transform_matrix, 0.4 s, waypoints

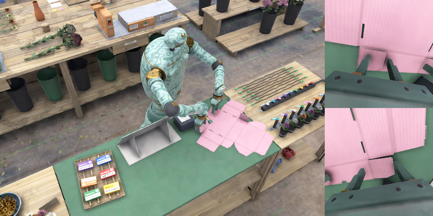R 443 -197 32, 7 7 -100, -9 -99 -7, 82. L 462 9 24, 4 -19 -98, -10 -98 18, 48. Base. Camera 859 -1457 1632, -35 59 -73, 87 50 -1
right matrix: 0.993 -0.092 0.072 0.443 -0.097 -0.993 0.065 -0.197 0.066 -0.072 -0.995 0.032; gripper: 0.082
left matrix: 0.994 -0.104 0.042 0.462 -0.094 -0.977 -0.189 0.009 0.061 0.184 -0.981 0.024; gripper: 0.048
base: 0.000 0.000 0.000

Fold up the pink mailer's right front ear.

right matrix: 0.994 -0.080 0.081 0.449 -0.095 -0.975 0.199 -0.153 0.063 -0.206 -0.977 0.078; gripper: 0.061
left matrix: 0.994 -0.103 0.040 0.462 -0.093 -0.975 -0.202 0.010 0.060 0.197 -0.979 0.013
